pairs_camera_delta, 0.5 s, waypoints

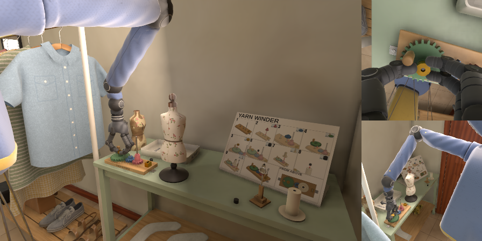R -324 172 1070, 0 97 23, 95 7 -30, 14, tips 0 -19 158, 15 16 159, -15 19 160. Base. Camera 469, -1 -97 -24

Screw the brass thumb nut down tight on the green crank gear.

position x=+3 y=-1 z=+1 rotation rx=+0.1 ry=+58.3 rz=+14.1 grip=-14 thumb thumb_x=+0 thumb_y=+14 thumb_z=-7 index index_x=+0 index_y=-10 index_z=-4 middle middle_x=+0 middle_y=-14 middle_z=-6 | base forward=+0 left=+0 turn_left=+0.0
